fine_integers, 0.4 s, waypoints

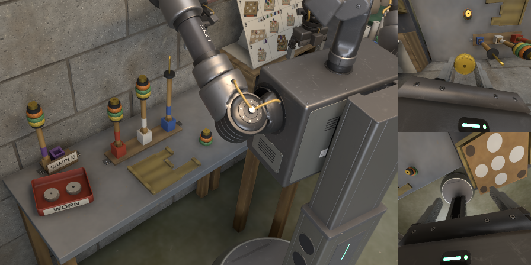R 358 -200 1045, 0 0 -100, 0 -100 0, 110. L 558 111 1066, 1 0 -100, 8 100 0, 46. Base. Camera -554 767 1850, 62 -39 -68, -49 -87 6
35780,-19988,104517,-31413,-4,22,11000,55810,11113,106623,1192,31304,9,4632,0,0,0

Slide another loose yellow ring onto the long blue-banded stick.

35754,-19901,104502,-31420,-3,11,11000,55192,19194,108522,1114,31390,-34,3852,-22,0,7
